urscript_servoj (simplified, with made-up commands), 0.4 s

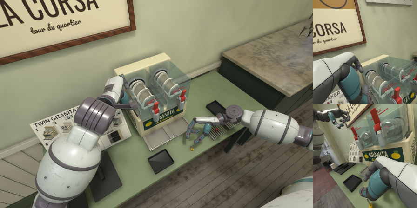R joints 19 67 -13 109 129 -45 -23, 522 -281 106, -27 76 -59, 90 42 12, 12, tips 21 35 153, 24 81 155, 8 54 93. L joints 77 28 -38 124 35 -77 52, 711 -42 403, 27 -45 -85, -89 21 -40, 28, tips 24 -24 133, 25 -92 135, 8 -54 92. Torso joints 433. Base. Camera 255 81 869, 58 -31 -75, -50 -86 -2
right: servoj([0.3334, 1.1608, -0.2310, 1.8992, 2.2564, -0.7927, -0.4071])
right: rq_move(230)
right: set_thumb([0.021, 0.035, 0.153])
right: set_index([0.024, 0.081, 0.155])
right: set_middle([0.008, 0.054, 0.093])
left: servoj([1.3457, 0.4819, -0.6656, 2.1666, 0.6086, -1.3421, 0.9116])
left: rq_move(194)
left: set_thumb([0.024, -0.024, 0.133])
left: set_index([0.025, -0.092, 0.135])
left: set_middle([0.008, -0.054, 0.092])
set_torso([0.433])
set_base([0.000, 0.000, 0.0000])

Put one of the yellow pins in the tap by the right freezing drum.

right: servoj([0.2548, 1.0968, -0.2125, 1.7494, 2.4065, -0.8390, -0.3883])
right: set_index([0.023, 0.081, 0.155])
left: servoj([1.3488, 0.4746, -0.6694, 2.1630, 0.5984, -1.3435, 0.9145])
left: set_index([0.025, -0.092, 0.134])
set_torso([0.434])
